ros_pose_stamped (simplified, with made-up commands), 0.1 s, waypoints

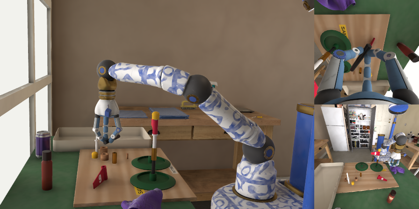R 598 -134 221, -1 -1 -100, 86 -51 0, 8, tips 0 -17 146, 6 7 143, -7 7 143. Base. Camera 661 971 521, -22 -96 -15, -98 21 4
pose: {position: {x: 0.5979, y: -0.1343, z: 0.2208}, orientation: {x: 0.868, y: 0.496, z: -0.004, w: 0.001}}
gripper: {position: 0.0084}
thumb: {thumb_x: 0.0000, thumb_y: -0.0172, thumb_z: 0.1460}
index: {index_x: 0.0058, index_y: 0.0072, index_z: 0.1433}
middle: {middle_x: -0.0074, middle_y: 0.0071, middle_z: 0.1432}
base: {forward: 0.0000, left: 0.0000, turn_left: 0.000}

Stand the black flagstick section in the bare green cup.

pose: {position: {x: 0.5979, y: -0.1350, z: 0.2203}, orientation: {x: 0.868, y: 0.496, z: -0.004, w: 0.001}}
gripper: {position: 0.0000}
thumb: {thumb_x: 0.0000, thumb_y: -0.0069, thumb_z: 0.1407}
index: {index_x: -0.0007, index_y: -0.0001, index_z: 0.1383}
middle: {middle_x: -0.0017, middle_y: 0.0005, middle_z: 0.1384}
base: {forward: -0.0049, left: -0.0109, turn_left: 0.005}
